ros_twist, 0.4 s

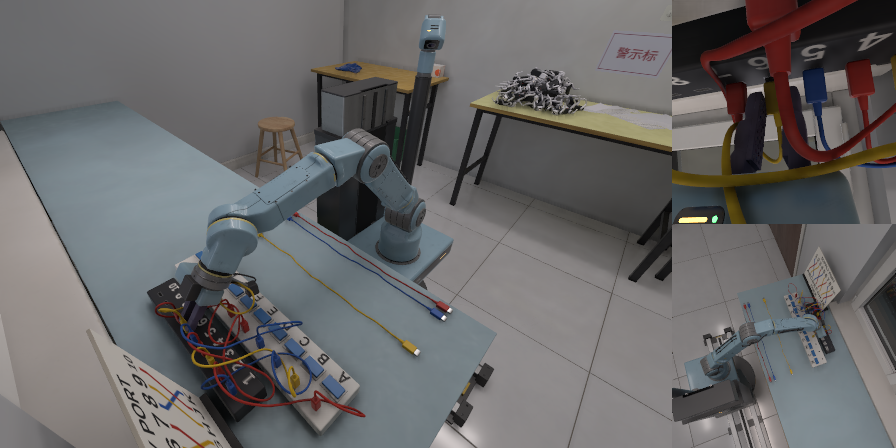R 50 -719 60, -1 -62 -79, 100 0 -1, 15. Base. Camera 478 -782 555, -55 58 -60, 72 70 2

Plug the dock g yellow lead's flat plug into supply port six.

twist: {linear: {x: 0.000, y: -0.002, z: -0.016}, angular: {x: 0.00, y: 0.00, z: 0.00}}
gripper: {position: 0.000}
cmd_vel: {linear: {x: 0.000, y: 0.000}, angular: {z: 0.000}}
